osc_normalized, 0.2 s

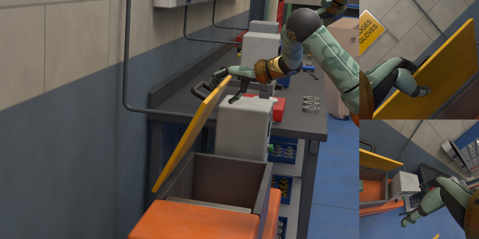R 444 26 1286, 0 0 -100, 100 0 0, 81, tips 13 -10 103, 18 89 104, 3 90 105. L 490 275 1153, 42 25 -87, -68 -54 -49, 43, tips 14 -15 104, 17 -70 105, 5 -70 104. Camera -689 1159 1459, 82 -52 -25, -52 -85 7

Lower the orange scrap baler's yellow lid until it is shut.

[0.003, 0.003, -0.001, 0.000, 0.000, 0.000, -1.00, 0.000, 0.000, 0.000, 0.000, 0.000, 0.000, 0.000, 0.000, 0.000, -0.166, -0.167, -0.141, 0.062, 0.049, 0.053, 0.05, 0.000, 0.000, 0.000, 0.001, 0.015, -0.006, -0.020, 0.012, -0.004]
